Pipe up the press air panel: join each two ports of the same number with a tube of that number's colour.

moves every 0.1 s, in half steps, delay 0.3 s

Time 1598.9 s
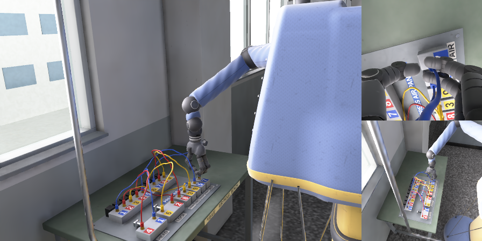C516 R513678625501600503566502425005t500486658i515513660m485513660e594539671

hold
hold
hold
R502500499
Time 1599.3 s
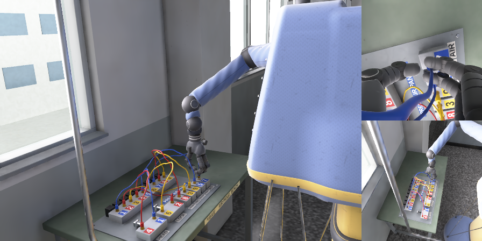C516 R513678625501600503566502425005t500486658i515513660m485513660e594538671

R504500501
R507500502
R509500503
R509498503
R506498500
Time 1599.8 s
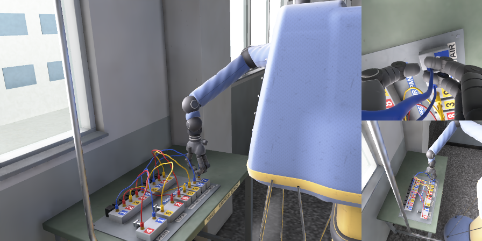C516 R513678626501600503566502425005t500486658i515513660m485513660e595539671

hold
Ri500499499
hold
Rt500504500i500495499m500496500
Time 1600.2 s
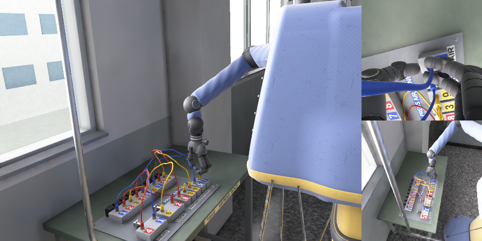C516 R515679627501600503567502425005t500486658i515513660m485512660e596539671

R501496496t500505500i500495500m500495500
R500496492i500495500
R499496490t500504500i500495500m500495500
R498496488t500504500i500495500m500495500
